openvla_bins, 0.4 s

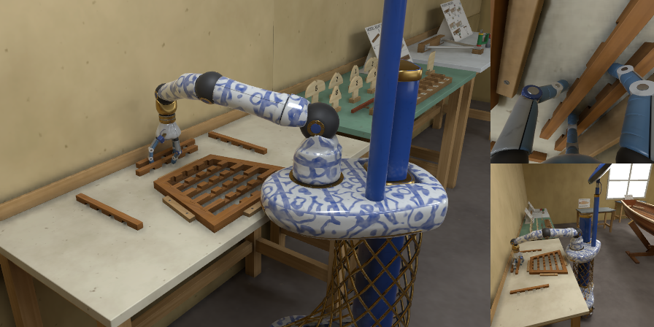R -279 -17 1904, 0 91 42, -78 -26 57, 84, tips 0 -15 147, 59 33 147, -58 34 147. Base. Camera 791, -1 -91 -42

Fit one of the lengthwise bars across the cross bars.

128 128 128 128 128 128 123 128 144 123 123 127 128 132 126 128 128 128 128
